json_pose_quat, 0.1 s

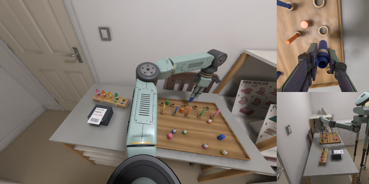R 735 -305 154, 1 0 -100, 99 -16 1, 20. Base. Camera 239 11 580, 73 10 -67, 13 -99 0
{"arm": {"position": [0.735, -0.305, 0.154], "rotation": [0.002, 0.761, 0.649, 0.001], "gripper": 0.020}, "base": [0.000, 0.000, 0.000]}

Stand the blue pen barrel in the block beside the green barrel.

{"arm": {"position": [0.733, -0.248, 0.159], "rotation": [-0.001, 0.761, 0.649, -0.001], "gripper": 0.015}}
